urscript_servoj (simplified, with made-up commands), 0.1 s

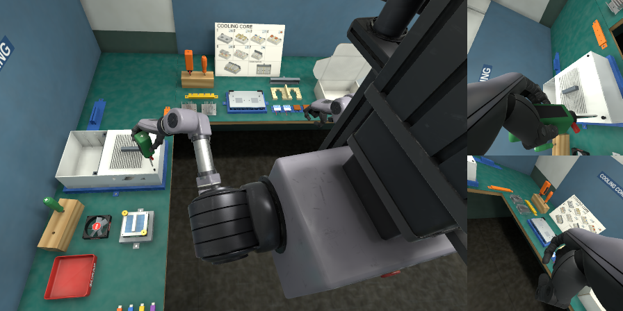R joints 9 13 115 24 -86 -11, 500 -290 282, 0 0 -100, 94 34 0, 8, tips 16 30 109, 22 63 110, 5 44 74, -11 40 66, -27 38 59. L joints 14 -3 102 -43 -86 4, 485 382 319, -20 50 -84, -91 -41 -3, 35, tips 16 -22 124, 23 -73 126, 5 -72 125, -13 -71 121, -32 -66 109. Torso joints 698. Base. Camera -77 268 1067, 51 -20 -84, -24 -97 8
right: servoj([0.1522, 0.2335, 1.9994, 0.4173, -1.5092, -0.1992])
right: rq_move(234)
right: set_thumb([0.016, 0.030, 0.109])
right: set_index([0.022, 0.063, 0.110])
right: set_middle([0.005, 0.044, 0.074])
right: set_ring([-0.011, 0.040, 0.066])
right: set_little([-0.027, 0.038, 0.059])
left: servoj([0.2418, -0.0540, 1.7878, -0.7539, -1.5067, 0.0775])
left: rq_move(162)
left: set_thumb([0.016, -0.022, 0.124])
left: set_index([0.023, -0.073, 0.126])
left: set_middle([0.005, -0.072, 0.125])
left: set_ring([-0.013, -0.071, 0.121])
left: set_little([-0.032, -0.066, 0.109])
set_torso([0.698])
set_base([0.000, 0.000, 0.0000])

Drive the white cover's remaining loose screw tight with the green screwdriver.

right: servoj([0.1524, 0.2326, 1.9988, 0.4168, -1.5090, -0.1996])
right: rq_move(235)
right: set_thumb([0.016, 0.031, 0.108])
right: set_index([0.022, 0.062, 0.110])
left: servoj([0.2600, -0.0504, 1.7471, -0.7569, -1.5298, 0.1004])
left: rq_move(201)
left: set_thumb([0.023, -0.074, 0.096])
left: set_index([0.020, -0.040, 0.114])
left: set_middle([0.005, -0.054, 0.118])
left: set_ring([-0.013, -0.064, 0.120])
left: set_little([-0.033, -0.064, 0.109])
set_base([0.000, 0.000, -0.0002])
